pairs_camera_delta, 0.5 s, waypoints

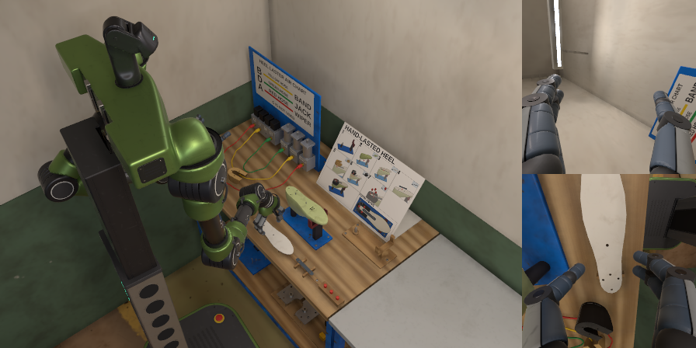R 35 198 2093, 4 70 71, -80 45 -40, 68, tips 0 -43 145, 12 42 147, -12 42 147. L -165 -160 1860, 63 -75 -20, 58 29 76, 126, tips 0 75 146, 12 -74 147, -12 -74 147. Base. Camera 2506, -6 -69 -72

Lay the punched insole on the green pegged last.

R: position x=+2 y=+28 z=+29 rotation rx=-0.3 ry=+0.8 rz=-0.1 grip=+1 thumb thumb_x=+0 thumb_y=+0 thumb_z=+0 index index_x=+0 index_y=+0 index_z=+0 middle middle_x=+0 middle_y=+0 middle_z=+0 | L: position x=+0 y=+0 z=+0 rotation rx=+0.1 ry=+0.0 rz=+0.1 | base forward=+0 left=+0 turn_left=+0.0
